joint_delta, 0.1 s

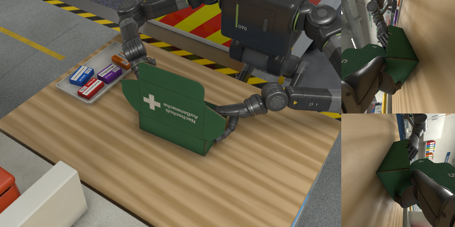R joints 72 49 -63 99 93 -39 -69, 597 -116 30, 65 21 -73, -9 97 20, 11, tips 10 32 122, 19 57 124, 5 59 123, -13 60 122, -28 61 110. L joints 77 52 -72 111 65 -34 -32, 573 111 29, 67 -8 -74, -10 98 -20, 15, tips 9 -31 122, 21 -58 123, 4 -64 124, -13 -63 121, -28 -67 109. Torso joints 190. Base. Camera 1329 466 953, -58 -40 -71, -56 83 0

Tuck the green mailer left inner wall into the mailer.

R497501502502504503496527t504483501i501517501m499516501r501512500l501518498 L495502500501495507499529t504516502i500478502m500484502r500485501l500486500 B500500500
